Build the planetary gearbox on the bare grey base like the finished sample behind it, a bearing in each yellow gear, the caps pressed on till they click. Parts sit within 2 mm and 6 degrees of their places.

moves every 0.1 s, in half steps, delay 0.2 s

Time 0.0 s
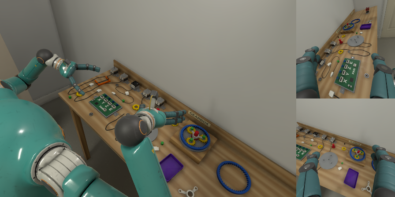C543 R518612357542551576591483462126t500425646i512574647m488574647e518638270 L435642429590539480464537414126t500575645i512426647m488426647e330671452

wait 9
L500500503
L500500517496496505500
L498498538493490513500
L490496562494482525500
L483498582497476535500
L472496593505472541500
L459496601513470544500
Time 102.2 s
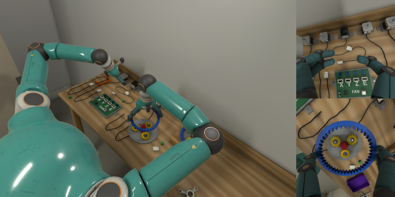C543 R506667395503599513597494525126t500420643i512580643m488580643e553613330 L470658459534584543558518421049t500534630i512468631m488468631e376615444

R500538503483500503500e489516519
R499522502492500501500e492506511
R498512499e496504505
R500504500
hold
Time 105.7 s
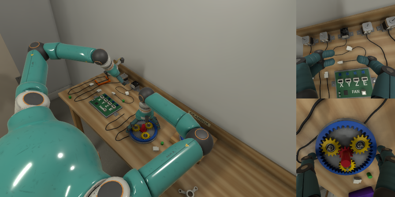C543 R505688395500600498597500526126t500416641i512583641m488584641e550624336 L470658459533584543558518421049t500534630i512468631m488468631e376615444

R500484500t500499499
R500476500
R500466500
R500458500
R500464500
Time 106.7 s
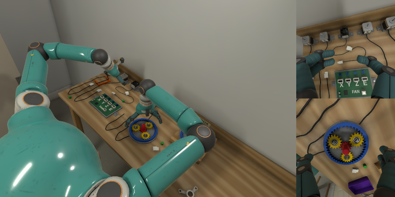C543 R505677395500600498597500526126t500412637i512587639m488587638e550619336 L470658459533584543558518421049t500534630i512468631m488468631e376615444

R503482492517498497500t500510507i500489507m500489507
R510476480526496494500t500511507i500488507m500488507
R520474465536494491500t500512507i500486506m500486506e541480426
R532476445538492488500t500510503i500488503m500488503e546478402
R544478426535490486500t500508501i500490501m500490501
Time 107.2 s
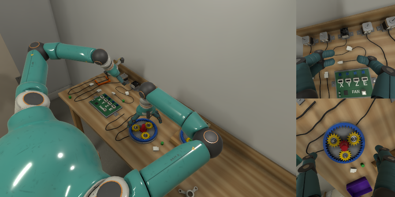C543 R507673392503599513596493528126t500421643i512577645m488577645e554617330 L470658459534584543558518421049t500534630i512468631m488468631e376615444

R554482415514488488500t500506500i500488500m500487500
R558492409489488492500t500504500i500489500m500488500
R560492410475488497500t500507500i500488500m500488500
R561494408469488502500t500509500i500488500m500488500
R562496407469486505500t500510500i500488500m500488500
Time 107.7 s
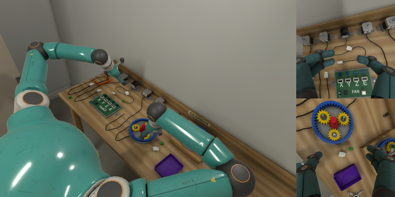C543 R521668371510596527591480536109t500432646i512559647m488558647e564612301 L470658459534584543558518421049t500534630i512468631m488468631e376614443

R562500407474486506500t500509500i500488500m500488500
R562504407478486506500t500509500i500488500m500488500
R564508408484486506500t500509500i500488500m500488500
R564512408489486505500t500509500i500488500m500488500
R561516408492486504500t500510500i500495500m500495500
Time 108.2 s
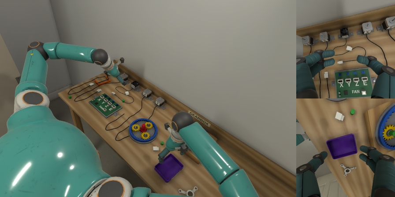C543 R538668345503600505586495551078t500446646i512541647m488541647e564610275 L470658459534584543558518421049t500534630i512468631m488468631e376614443

R557528410495486504500t500510500i500495500m500495500
R555540416497486500500t500510500
R540546438498488499500t500511500
R524548463498490499500t500502499i500497499m500497499
R512536484t500506499i500493499m500493499
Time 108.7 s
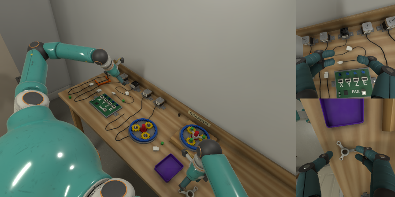C543 R554676321500600500579500561054t500461646i512532647m488532647e553606249 L470658459534584543558518421049t500534630i512468631m488468631e376614443

R505522494500498500500t500502500i500499500m500499500
R500510500500498500500t500508499i500496500m500496500
R500504500t500502500i500503500m500503500
Ri500503500m500503500
R500500500
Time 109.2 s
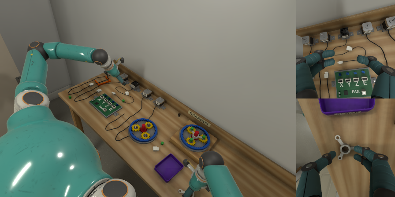C543 R556683318500600500576500565042t500469645i512528646m488527646e551606245 L470658459533584543558518421049t500534630i512468631m488468631e376614444

hold
hold
R499506502
R497512500
R498518499
R498520499
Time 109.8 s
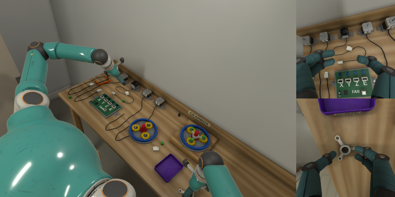C543 R556684318500600500576500564045t500468645i512531646m488531646e552606246 L470658459533584543558518421049t500534630i512468631m488468631e376614444

R498520499
R500518500
R500512500
R500508500
hold
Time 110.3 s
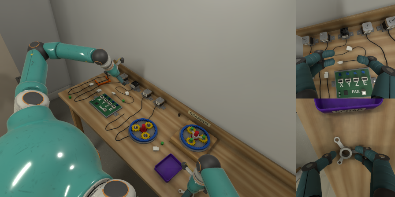C543 R555689318500600500576500564045t500468645i512531646m488531646e552607247 L470658459533584543558518421049t500534630i512468631m488468631e376614444

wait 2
R501500498t500504500i500496500m500496500
hold
R500502497t500504500i500496500m500496500
Rt500504500i500496500m500496500
R500500500t500504500i500496500m500496500
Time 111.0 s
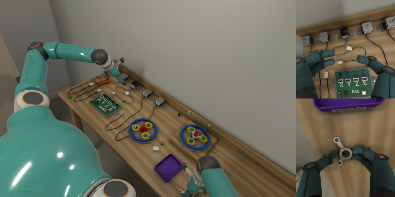C543 R555690318500600500576500564040t500471645i512529646m488528646e553607247 L470658459533584543558518421049t500534630i512468631m488468631e376614443

Rt500504500i500496500m500496500
Rt500504500i500496500m500496500
Rt500504500i500496500m500496500
Rt500504500i500496500m500496500
Rt500499500i500496500m500501500
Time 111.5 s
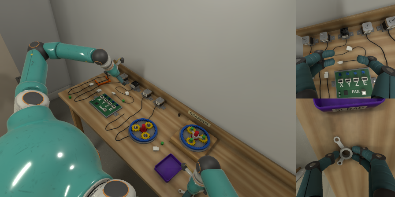C543 R555690317500600500577500564029t500476645i512523646m488523646e552607246 L470658459533584543558518421049t500534630i512468631m488468631e376614443

Rt500501500i500499500m500499500
Rt500507498i500496499m500496499
Rt500512496i500494498m500492498
Rt500509497i500495498m500494498
Rt500509497i500493498m500493498
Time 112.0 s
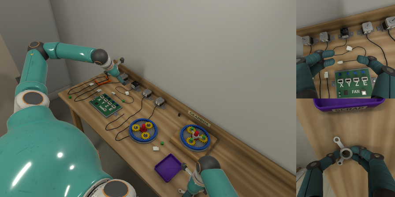C543 R555690317500600500576500564025t500478645i512521646m488521646e552607247 L470658459533584543558518421049t500534630i512468631m488468631e376614443

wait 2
R500496500m500492498
R500492500t500509497i500493498
R500484500
R499476502t500510497i500492498
R494452508500498500500
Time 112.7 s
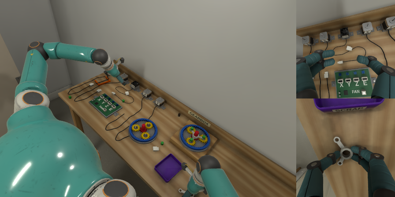C543 R555689318500600500577500564024t500479645i512520646m488521646e552607246 L470658459533584543558518421049t500534630i512468631m488468631e376614443

R487430518501496498500m500492498
R472424542501496498500
R457428567500496500500t500511496i500491497m500491497
R447444587503496500500t500512496m500490497e544512586
R441462596504496498500
